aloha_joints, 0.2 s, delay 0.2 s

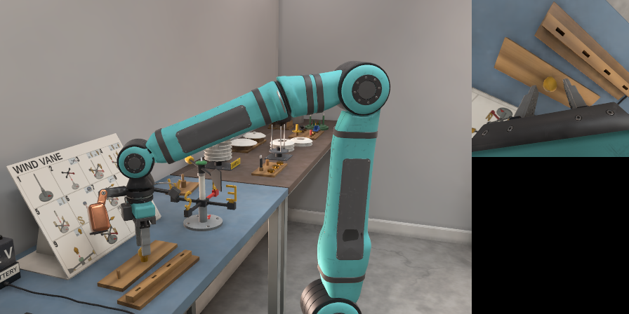R joints -33 -9 120 0 69 -19, 465 262 852, 0 0 -100, -79 61 0, 50. Camera -247 1070 1340, 47 -85 -24, -88 -48 -1
[-0.576, -0.154, 2.098, -0.003, 1.199, -0.337, 0.45]

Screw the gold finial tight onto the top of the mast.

[-0.575, -0.143, 2.127, -0.003, 1.158, -0.337, 0.45]
